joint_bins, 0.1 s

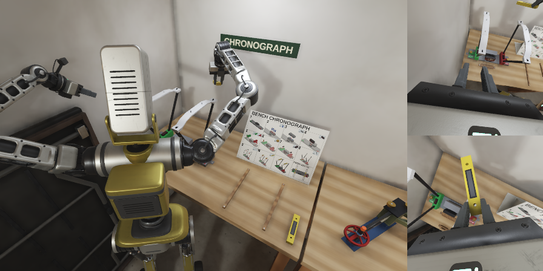R joints 135 47 -115 65 -72 91 16, 543 -369 425, 34 1 -94, -2 -100 -2, 25. L joints 31 139 2 119 -15 52 153, 343 231 492, 59 -49 -64, -65 -76 -2, 28. Torso joints 432. Base. Camera -526 -168 886, 79 -8 -61, -11 -99 -1

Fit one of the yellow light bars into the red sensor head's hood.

140 126 124 148 128 131 167 44 128 128 128 128 128 128 128 66 128 128 128 128
